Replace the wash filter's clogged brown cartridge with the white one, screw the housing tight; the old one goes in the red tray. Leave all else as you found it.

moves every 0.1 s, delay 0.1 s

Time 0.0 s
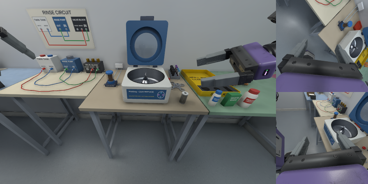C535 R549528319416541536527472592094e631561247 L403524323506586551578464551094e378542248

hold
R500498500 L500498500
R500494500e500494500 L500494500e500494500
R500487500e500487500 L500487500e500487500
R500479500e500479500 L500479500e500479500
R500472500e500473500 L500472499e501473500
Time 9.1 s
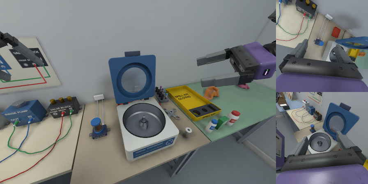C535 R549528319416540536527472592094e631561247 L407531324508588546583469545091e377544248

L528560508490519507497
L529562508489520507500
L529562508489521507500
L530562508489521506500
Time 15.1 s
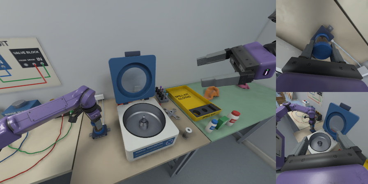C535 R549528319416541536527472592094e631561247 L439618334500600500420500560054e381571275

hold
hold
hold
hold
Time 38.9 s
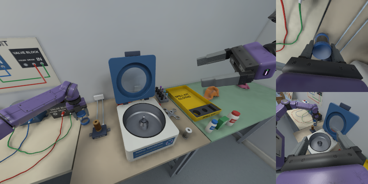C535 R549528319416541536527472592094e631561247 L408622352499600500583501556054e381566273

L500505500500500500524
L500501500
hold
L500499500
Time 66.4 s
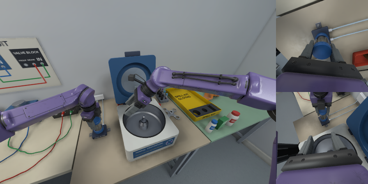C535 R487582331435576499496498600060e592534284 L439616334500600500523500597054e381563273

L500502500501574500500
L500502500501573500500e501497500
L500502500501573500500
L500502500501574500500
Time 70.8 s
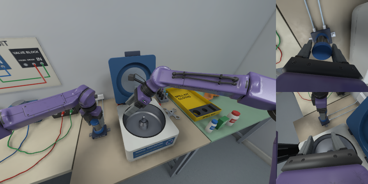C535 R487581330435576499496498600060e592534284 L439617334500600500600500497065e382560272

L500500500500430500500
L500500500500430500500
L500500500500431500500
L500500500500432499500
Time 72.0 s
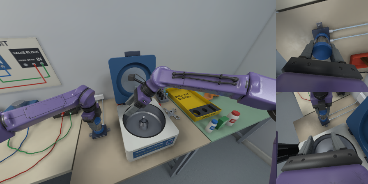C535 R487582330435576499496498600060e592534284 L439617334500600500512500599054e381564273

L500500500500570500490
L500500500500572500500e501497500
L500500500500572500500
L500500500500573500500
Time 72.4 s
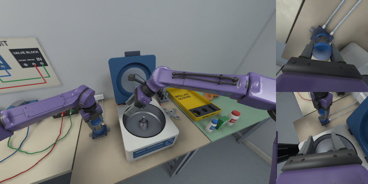C535 R487582330435576499496498600060e592534284 L439617334501600500577500564054e382562273

L500500500501573500500
L500500500501573500500
L500500500501572500500
L500500500501572500500
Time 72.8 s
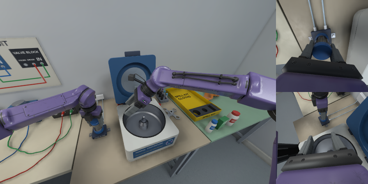C535 R487581330435576499496498600060e592534284 L439617334500600500599500487054e382560273

L500500500501572500500
L500500500501573500500
L500500500501573500500
L500500500501573500500
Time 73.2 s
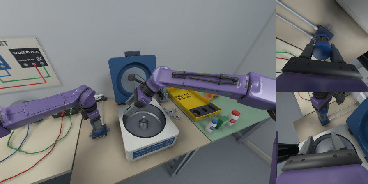C535 R487581330435576499496498600060e592534284 L439618334500600500559500419053e383558272

L500500500501573500500e500498499
L500500500501573500500
L500500500501572499500
L500500501501572499500
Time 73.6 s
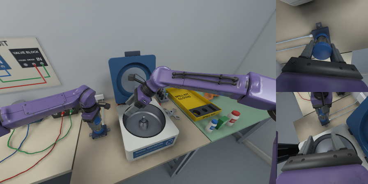C535 R487581330435576499496498600060e592534284 L439618334500600500480500402053e383556272

L500500501501572499500
L500500501500572499500
L500500501500566499500
L500500501500557499500
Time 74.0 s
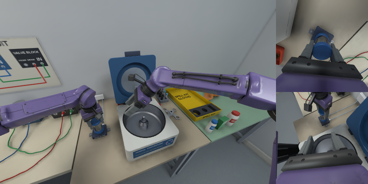C535 R487581330435576499496498600060e592534284 L439618334500600500415500447053e384555272

L500500501500538499500
hold
hold
hold
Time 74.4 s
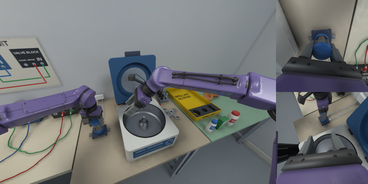C535 R487581330435576499496498600060e592534284 L439618334500600500400500496053e384554272

hold
L500500500500490499511
L500500500500478499500
L500500500500460499500
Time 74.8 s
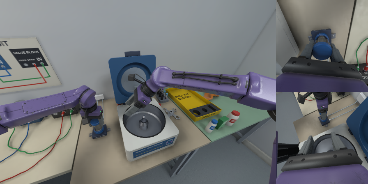C535 R487581330435576499496498600060e592534284 L439618334500600500400500496065e384554272

L500500500500446500500e498506501
L500500500500436500500
L500500500500432500500
L500500500500431499500
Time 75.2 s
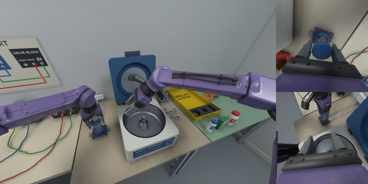C535 R487581330435576499496498600060e592534284 L439618334500600500416500446064e383555272

L500500500500431500500
L500500499500431500500
L500500500500431500500
L500500500500431500500
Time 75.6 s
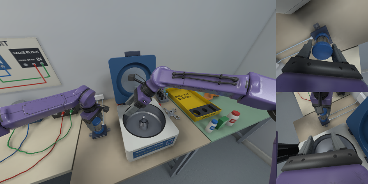C535 R487582330435576499496498600060e592534284 L439618334500600500478500402064e383556272

L500500500500431499500
L500500500500431500500e498507501
L500500500500431500500
L500500500500431500500
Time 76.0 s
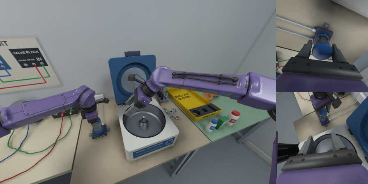C535 R487582330435576499496498600060e592534284 L439618334500600500553500415064e383558272

L500499500500431500500
L500500500500431500500
L500500499500430500500
L500500500500430500500
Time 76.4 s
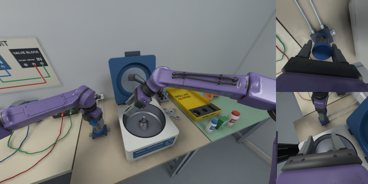C535 R487582330435576499496498600060e592534284 L439618334500600500597500478064e382560273

L500500500500431500500
L500500500500431500500e498509501
L501499500500431500500
L500500499500431500500
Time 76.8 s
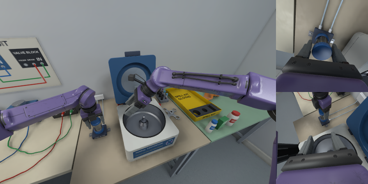C535 R487582330435576499496498600060e592534284 L439618334500600500585500553064e382561273

L500500500500432500500
L500500500500437500500
L500500500500446500500
hold
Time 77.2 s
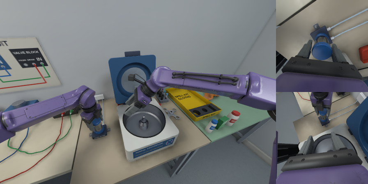C535 R487582330435576499496498600060e592534284 L439618334500600500524500597064e381564273

L500500500500488500460
L500500500500516500460
L500500500500538500460
L500500500500556500490
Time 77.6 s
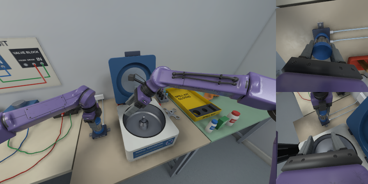C535 R487582330435576499496498600060e592534284 L439618334500600500500500600054e381564273

L500500500500565500490
L500500500500570500490
L500500500500572500500
L500500500500572500500
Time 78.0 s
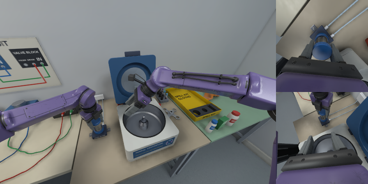C535 R487582330435576499496498600060e592534284 L439618334500600500562500578053e382562273

L500500500500572500500e501497500
L500500500500572500500
L500500500500573500500
L500500500500573500500
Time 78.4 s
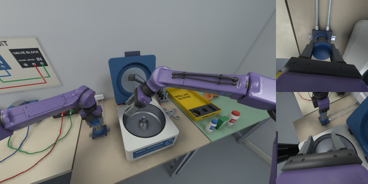C535 R487582330435576499496498600060e592534284 L439618334500600500600500508053e382561273

L500500500501573500500
L500500500501573500500
L500500500501573500500
L500500500501573500500
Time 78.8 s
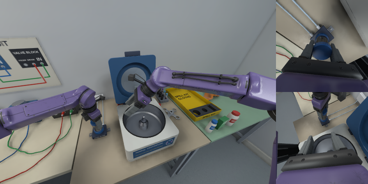C535 R487582330435576499496498600060e592534284 L439618334500600500574500432053e382559272

L500500500501572500500
L500500500501572500500
L500500500501572500500
L500500500501573500500e500499499
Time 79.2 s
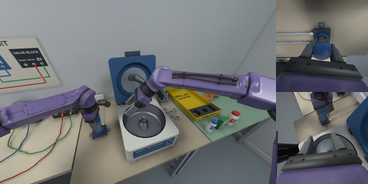C535 R487582330435576499496498600060e592534284 L439618334500600500501500400053e383557272

L500500501501573500500
L500500501501573500500
L500500501501571500500
L500500501501565500500
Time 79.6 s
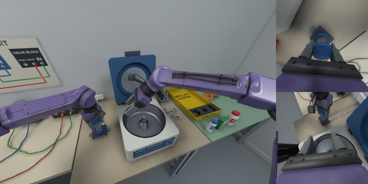C535 R487581330435576499496498600060e592534284 L439618334500600500427500431053e383556272

L500500501500556500500
L500500501500538499500
hold
hold
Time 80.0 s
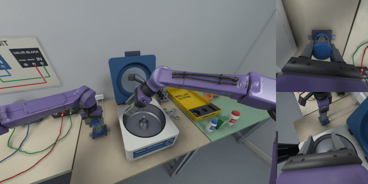C535 R487581330435576499496498600060e592534284 L439618334500600500400500491053e384554272

L500500500500502499500
hold
hold
hold
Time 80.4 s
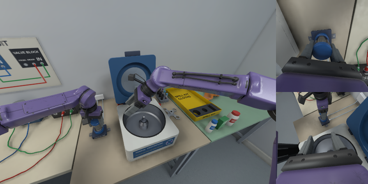C535 R487581330435576499496498600060e592534284 L439618334500600500400500498053e384554272

L500500501500489499511
L500500501500477499500
L500500500500458499500
L500500500500443500500
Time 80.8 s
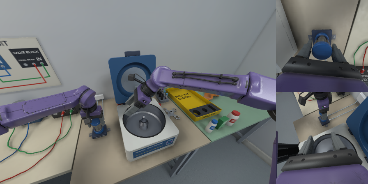C535 R487581330435576499496498600060e592534284 L439618334500600500401500483064e384554272

L500500499500432500500
L500500500500428500500e497508501
L500500500500427500500
L500500500500427500500
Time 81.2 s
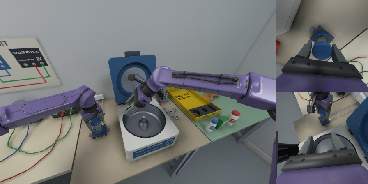C535 R487581330435576499496498600060e592534284 L439618334500600500439500421064e383555272

L500500500500427500500
L500500500500427500500
L500500500500427500500
L500500500500427500500
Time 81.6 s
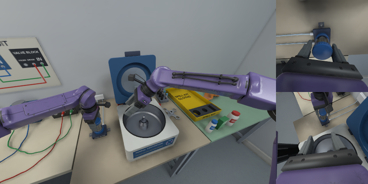C535 R487582330435576499496498600060e592534284 L439619334500600500517500401064e383558272

L500500499500426500500
L500500499500426500500
L500500499500426500500
L500499500500427500500
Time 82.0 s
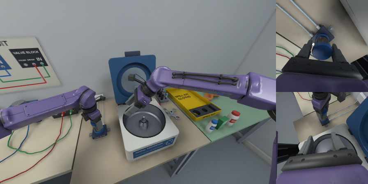C535 R487582330435576499496498600060e592534284 L439619334500600500584500446064e382559272

L500500500500427500500e498509501
L500500500500427500500
L501500500500427500500
L501500500500427500500
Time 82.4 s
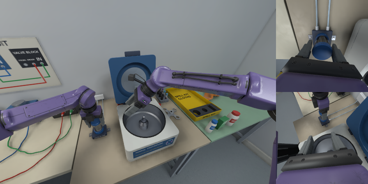C535 R487581330435576499496498600060e592534284 L439618334500600500597500526064e382561273

L500500500500427500500
L500500500500426500500
L500500500500426500500
L500500500500427500500
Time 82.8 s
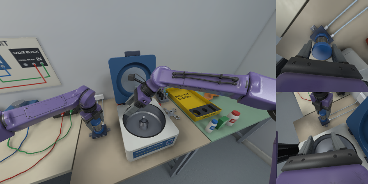C535 R487581330435576499496498600060e592534284 L439618334500600500546500589064e382563273

L500500500500427500500
L500500500500428500500
L500500500500433500500
L500500500500443500500e499510502
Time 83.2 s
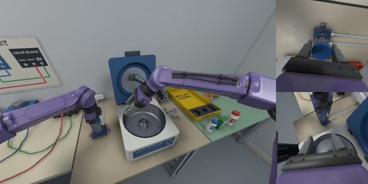C535 R487581330435576499496498600060e592534284 L439618334500600500466500594064e381565273

L500500500500464500500
L500500499500487499460
L500500499500515500460
L500499500500538500460
